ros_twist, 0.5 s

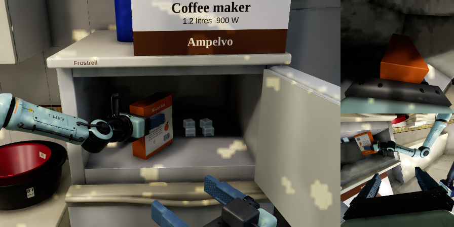R 302 -277 167, 12 99 7, -99 12 0, 94. L 602 125 108, 98 17 -10, 17 -98 0, 54. Camera -8 -549 455, 67 66 -35, 70 -72 -1

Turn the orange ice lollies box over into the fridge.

right_twist: {linear: {x: 0.000, y: 0.000, z: 0.000}, angular: {x: 0.00, y: 0.00, z: 0.00}}
right_gripper: {position: 0.094}
left_twist: {linear: {x: -0.001, y: -0.001, z: -0.003}, angular: {x: 0.00, y: 0.01, z: 0.00}}
left_gripper: {position: 0.094}
